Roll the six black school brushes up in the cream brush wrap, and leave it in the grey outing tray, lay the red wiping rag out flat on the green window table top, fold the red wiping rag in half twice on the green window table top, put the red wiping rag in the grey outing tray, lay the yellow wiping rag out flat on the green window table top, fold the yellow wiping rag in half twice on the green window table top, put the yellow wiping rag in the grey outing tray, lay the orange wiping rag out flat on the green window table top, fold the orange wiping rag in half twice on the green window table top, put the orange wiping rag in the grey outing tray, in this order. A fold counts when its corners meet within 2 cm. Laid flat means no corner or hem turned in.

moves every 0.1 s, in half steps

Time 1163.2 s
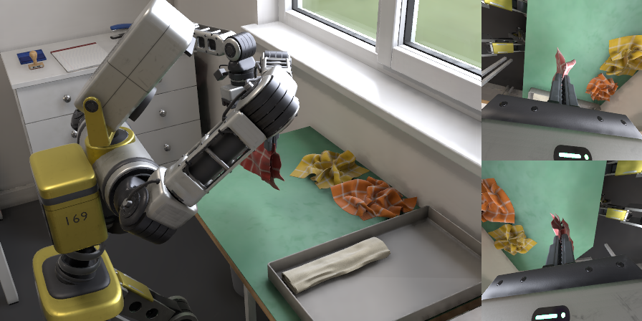C530 R508665552493599512416501446003e506602474 L496665570507599489584500554003e436614622

hold
hold
hold
hold
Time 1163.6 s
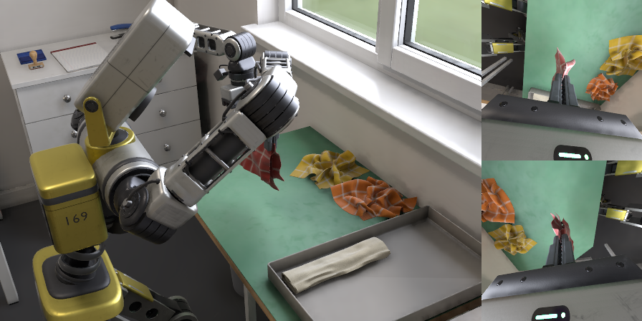C530 R508665552493599512416501446003e506602474 L496665570507599489584500554003e436614622

hold
hold
hold
hold
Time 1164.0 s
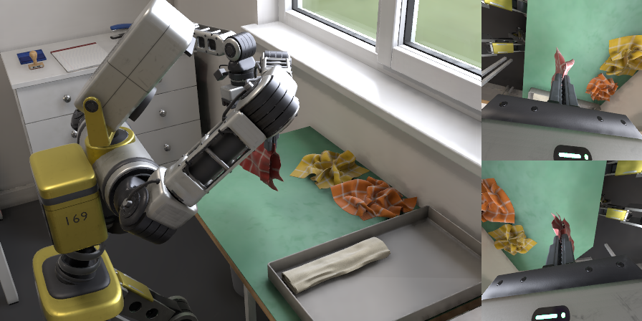C530 R508665552493599512416501446003e506602474 L496665570507599489584500554003e436614622

hold
R500500500499500502511 L500500500498500499500
R501500498499500502519 L500500500496500499500
R501500496 L500500500495500496500
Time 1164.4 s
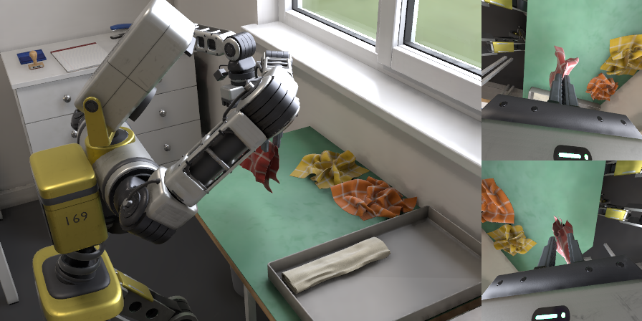C530 R508665552492599512416500446022e506602474 L496665570508599487584500554003e435615622

R504498493 L500500500493500496500
R510496484 L500500500493500496500
R514496477502500501500 L500500500493500496500
R513500479508500503500 L500500500493500496500
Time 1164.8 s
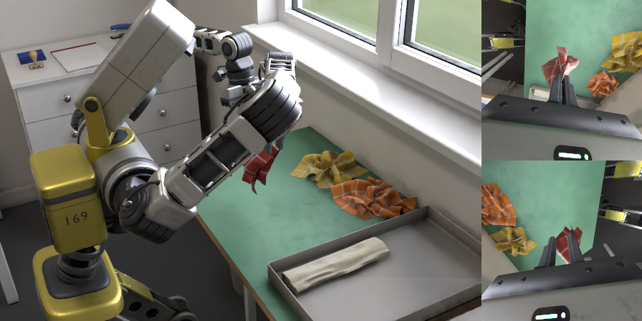C530 R510664548492599513416500446022e507602471 L496665570511598482584500554003e433616625

R509504486511500506500 L500500500491500495500
R508506488512500508500 L500500500491500495500
R509508486514500509500 L500500500493500496500
R510510484514500509500 L500500500495500496500
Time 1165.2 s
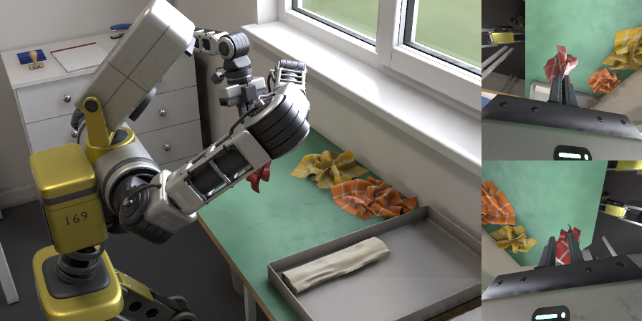C530 R512666545486596522416500446022e510606463 L496665570515596477584500554003e431619627

R510514484514500509500 L500500500497500497500
R510516484514500509500
R510518482516500510500
R510522484514500509500
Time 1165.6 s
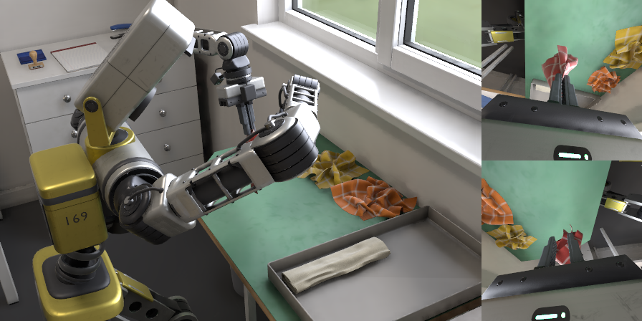C530 R514670542479592533416500446022e512612454 L496665570516596476584500553003e430619628

R509524486514500509500
R508526490514500509500
R505524491514500509500
R504524493514500509500
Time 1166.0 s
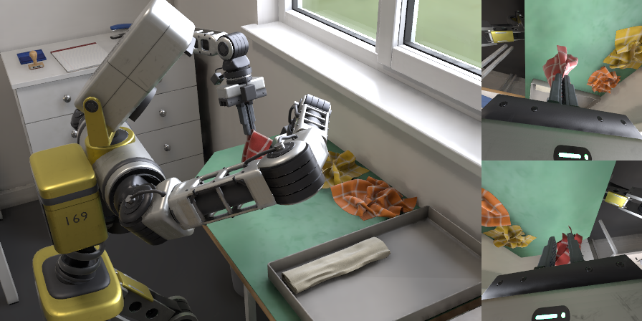C530 R515675540474587542416500446022e514618448 L496665570516596476584500554003e430619628

R504522495514500509500
R504522495514500509500
R501520496514500509497
R501516498514500509500
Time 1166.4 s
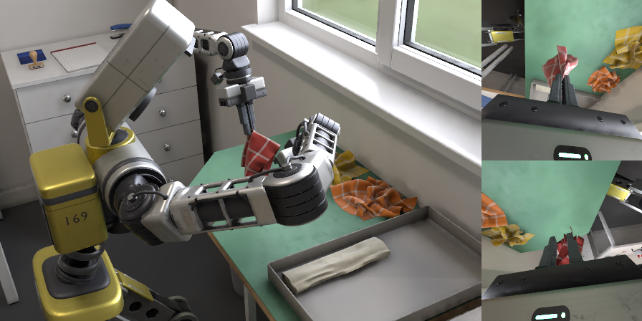C530 R516679539468580550416500446019e516625442 L496665570516596476584500554003e430619628

R500512500514500507500
R500508500509500505500
hold
hold
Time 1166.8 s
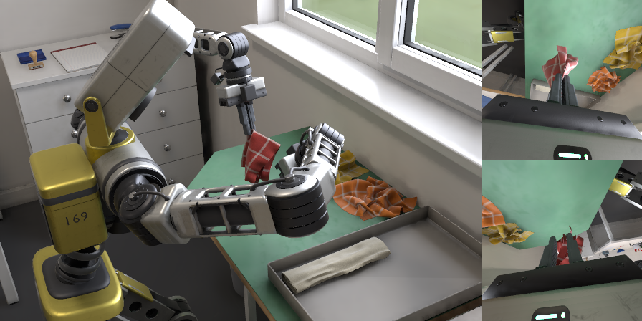C530 R516681539465576554416500446019e516629440 L496665570516596476584500554003e430619628

hold
hold
hold
hold
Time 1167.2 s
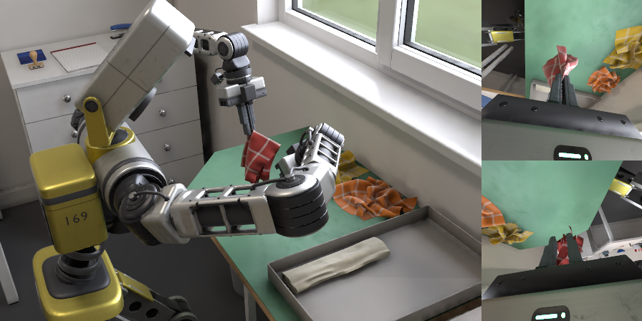C530 R516681539465577554416500446019e516629440 L496665570516596476584500554003e430619628

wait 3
R499496502506500502500 L500492500
R498494506511500506500 L500486500
R498494506514500509500 L503480499
R497492508516500510500 L503478499
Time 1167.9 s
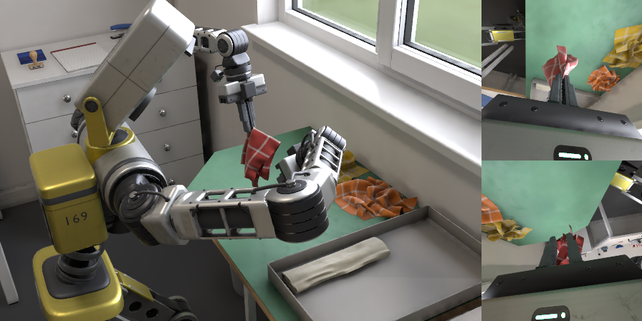C530 R516680540463572559416500446019e516632439 L496662570516596476584500554003e430618627

R496490507518500510500 L503476499
R495490509519500513503 L502474501
R497488509521500513500 L502470501e499484491
R497488509523500514500 L503468499e499482489
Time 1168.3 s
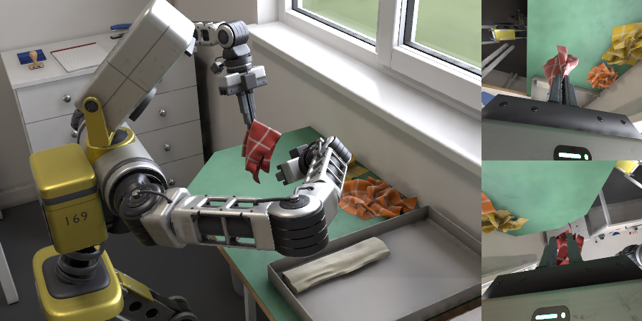C530 R515678542457559568416500446019e517637436 L496657570516596476584500554003e430616626

R494486511525500515500 L503466499e501486490
R494486511524500517500 L504466499e501488492
R494486513526500517500 L504464499e501486490
R494486513526500517500 L504462499
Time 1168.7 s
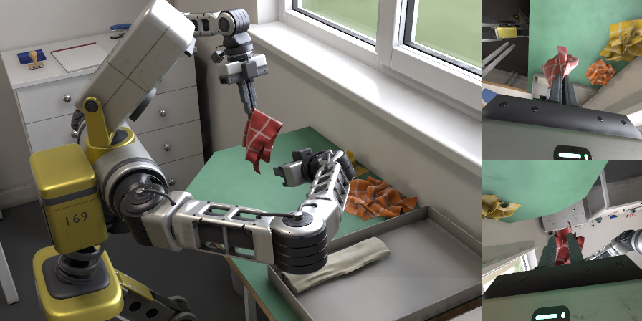C530 R513675544451541577416500446022e517644434 L497649570516596476584500554003e431613624

R494484513528500518500 L504462501
R494484513528500518500 L502462501
R494484513528500516500 L503462499
R494484513528500516500 L504460499
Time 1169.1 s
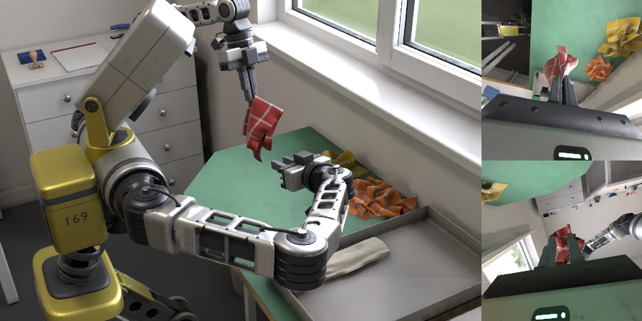C530 R512671547447518583416500446022e517652434 L498641570516596476585500553003e432610621

R494484513528500518500 L504460499
R494486513528500518503 L504462499
R496486511526500517500 L504464499e501482484
R496486511526500517500e502532513 L504464501e501482484
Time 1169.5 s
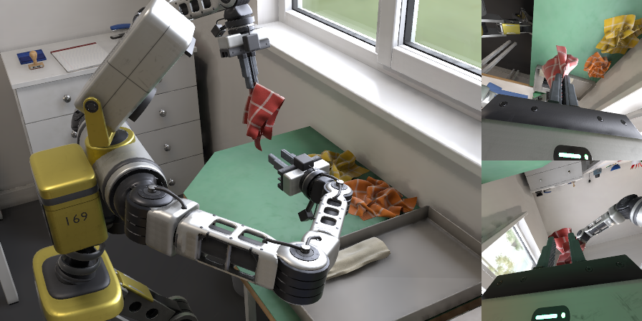C530 R511668549446495584416500446025e517661436 L499633570516596475584500553003e433607618

R494486511525500515500 L502466501e503484486
R494488511523500514500 L503468499e505488487
R495488509523500514500 L503472499e505488487
R497490509521500513500 L503474499e505490487
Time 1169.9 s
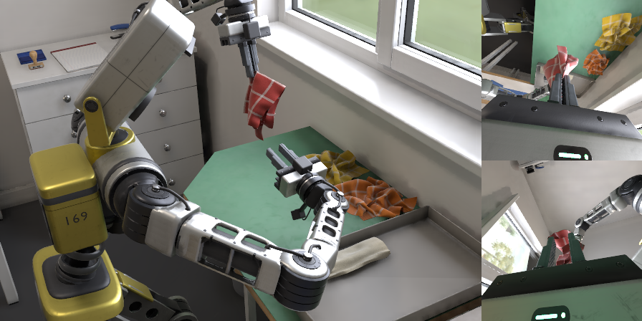C530 R510665552448474581416500446025e517667439 L499626570516596476584500553003e434604615

R497490509518500510500 L502474501e505490487
R496490507516500510500 L502476501e505492487
R496492505514500509500 L503480499e504492489
R499494504512500508500 L503484499
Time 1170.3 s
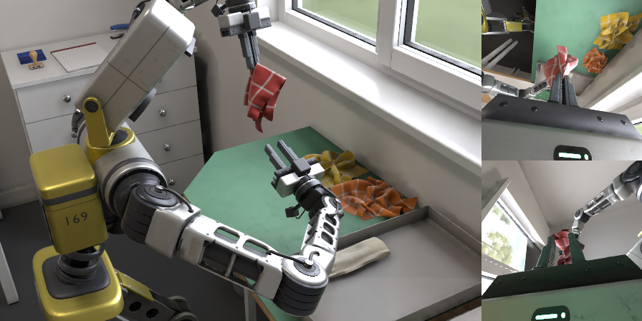C530 R509663553450461577416500446025e517673442 L500621570516596476584500554003e435603612

R499496504
L500498500
hold
hold
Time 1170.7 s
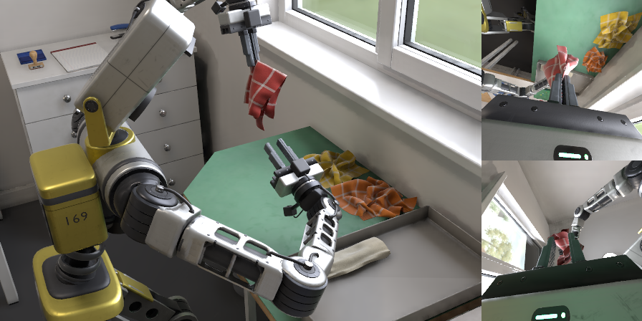C530 R509663554451458576416500446025e517675443 L500620570516596476584500554003e435602612

hold
R495496502
R490492505
R485488507
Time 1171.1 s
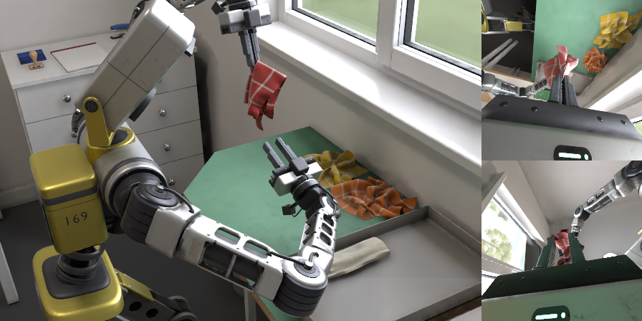C530 R508662554451458576416500446025e517674443 L500620570516596476584500554003e435602612

R482486509
R482482509
R484478509
R484476509
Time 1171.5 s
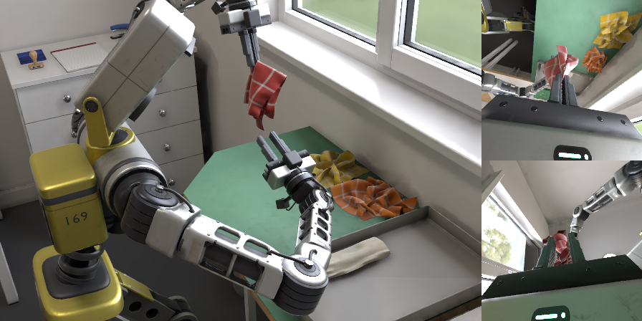C530 R504658556451458576416500446025e517674444 L500620570516596476584500554003e435602612

R486476510
R489476509
R493476508
R494480506
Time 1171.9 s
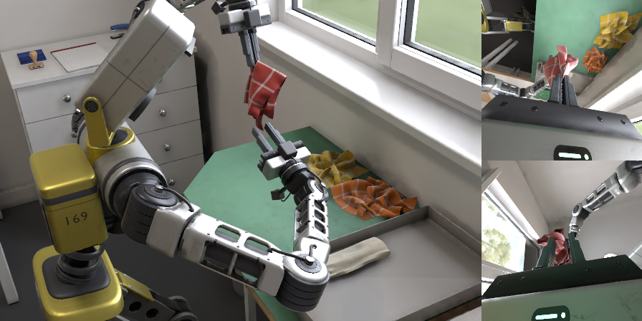C530 R502653558451458576416500446025e518673445 L500620570516596476584500554003e435602612

R494484504
hold
hold
R502500501
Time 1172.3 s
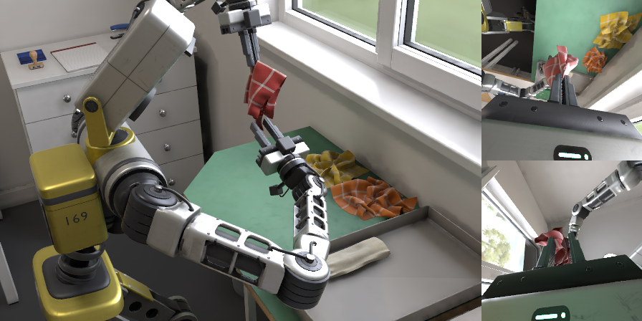C530 R501651558451458576416500446025e518672445 L500620570516596476584500554003e435602612

hold
R500500500502500501492
hold
hold
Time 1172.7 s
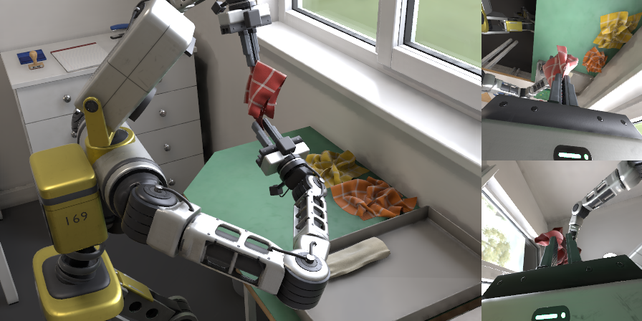C530 R501651559451457576416500446017e518672445 L500620570516596476584500554003e435602612

hold
R500500500498500499492
hold
R499500497500500500500
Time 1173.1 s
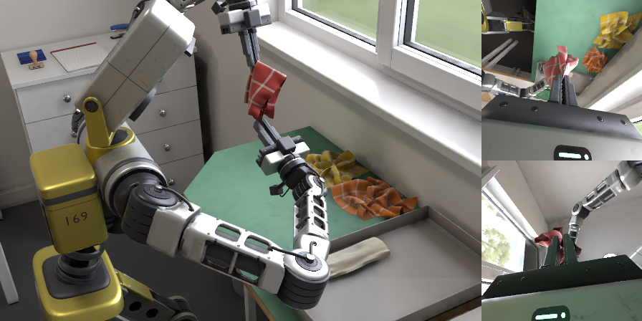C530 R501651559451458576416500446009e518672445 L500620570516596476584500554003e435602612

hold
R501500498500500500495
hold
hold
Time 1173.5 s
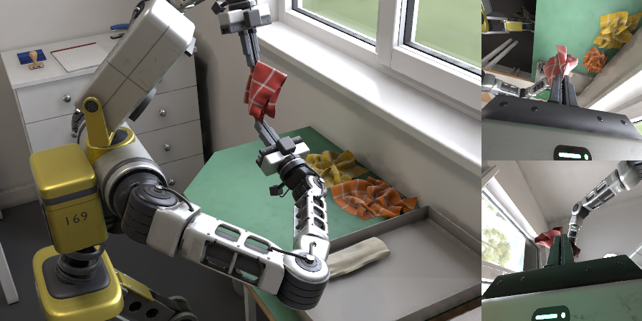C530 R501651558451458576416500446002e518672445 L500620570516596476584500554003e435602612

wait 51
L499500502
R501498498496500499500 L499500504
R501496498493502496500 L498500506498500499500
R503492497492502493500 L496500507
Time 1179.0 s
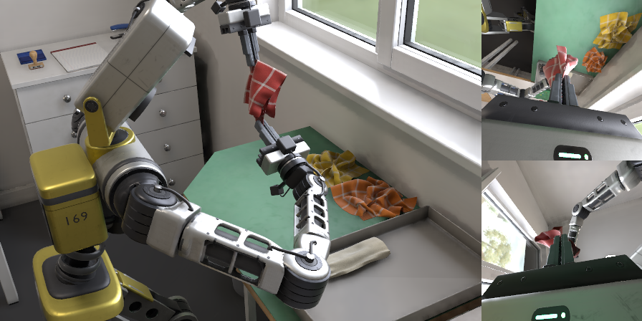C530 R501651558451460578416500446002e518670444 L500620571516596475584500554003e434602612

R503490497488500492500 L494500511
R504490495484500490500 L494502513498500499500
R506488494482502490500 L493504514
R506486494480502489500 L493506514498500499500
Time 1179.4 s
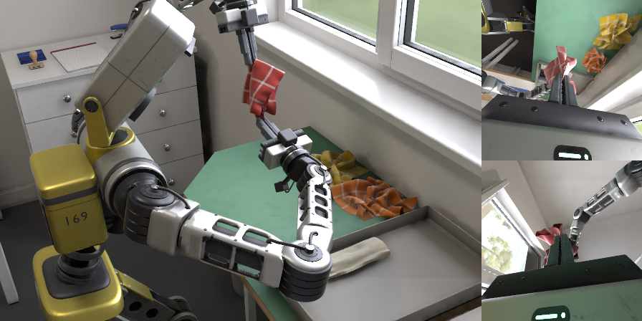C530 R502648557449472581415500447002e519663441 L498620573516595474584500553003e433604615

R506484494477502486500 L493506514
R506482494475502485500 L492508516499500497500
R507482492474502485500 L493512514497500497500
R507482492474502485500 L494514513
